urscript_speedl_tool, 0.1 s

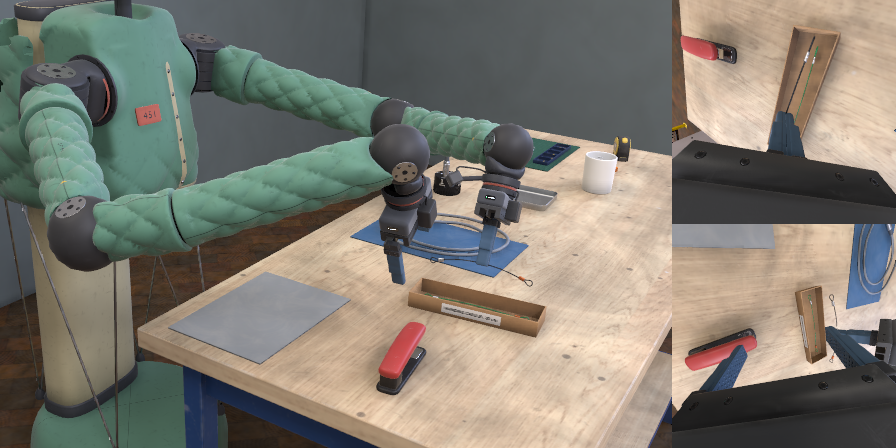R 144 548 1242, 18 90 39, 38 -43 82, 110. L 291 617 1369, -19 90 -40, 38 44 81, 0. Camera 720, 1 38 93, 100 -4 0

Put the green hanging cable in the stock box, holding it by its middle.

speedl(in_tool([0.003, 0.001, -0.006, 0.00, 0.00, 0.00]), a=5) # right
rq_move(0) # right
speedl(in_tool([0.008, 0.003, 0.073, -0.01, -0.03, 0.03]), a=5) # left
rq_move(255) # left
